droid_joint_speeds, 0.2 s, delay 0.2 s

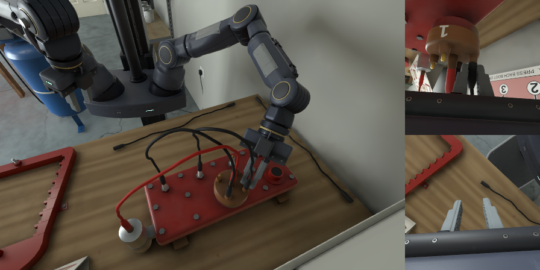R joints -18 36 30 72 -35 105 -13, 430 -50 279, -12 -22 -97, -88 48 0, 34. L joints 46 46 47 60 -14 54 -59, 663 367 178, 55 -46 -70, 65 76 1, 13. Torso joints 502. Base. Camera 884 230 628, -65 7 -76, 11 99 -1

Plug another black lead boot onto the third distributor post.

[0.00, 0.00, 0.00, -0.01, 0.00, 0.01, 0.00, 0.69, 0.00, 0.01, 0.00, 0.01, 0.00, -0.02, -0.01, 1.00, -0.002, 0.000, 0.000, 0.00]
